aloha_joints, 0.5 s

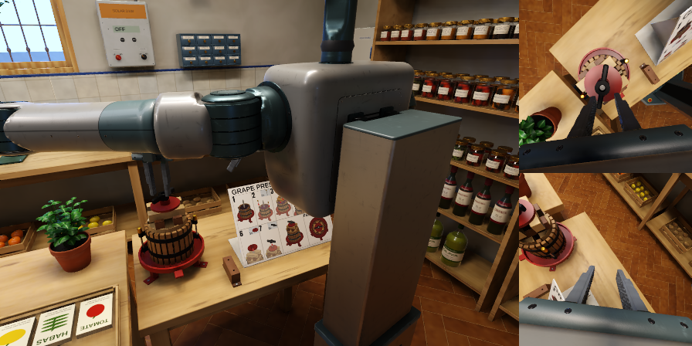R joints 61 33 -70 119 -129 80 38, 601 -43 1071, 39 33 -86, 64 -77 0, 48. L joints 88 55 -96 120 -95 84 25, 515 281 1084, 0 0 -100, -65 -76 0, 39. Torso joints 882. Base. Camera -385 484 1528, 76 -51 -40, -56 -83 -1
[1.536, 0.955, -1.680, 2.095, -1.662, 1.466, 0.439, 0.31, 1.061, 0.575, -1.220, 2.076, -2.260, 1.391, 0.670, 0.37, 0.882, 0.000, 0.000, 0.000]

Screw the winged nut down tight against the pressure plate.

[1.531, 0.903, -1.671, 2.034, -1.656, 1.468, 0.465, 0.36, 1.061, 0.575, -1.219, 2.078, -2.260, 1.391, 0.671, 0.37, 0.882, 0.000, 0.000, 0.000]
